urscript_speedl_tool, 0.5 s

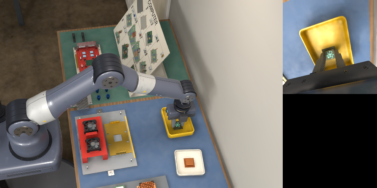R 234 1423 912, 0 100 0, 98 0 21, 29. Base. Camera 2269, 5 80 60, 100 -6 0

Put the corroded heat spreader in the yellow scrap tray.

speedl(in_tool([0.001, 0.000, 0.009, 0.00, 0.00, 0.00]), a=5)
rq_move(211)
set_base([0.000, 0.000, 0.000])
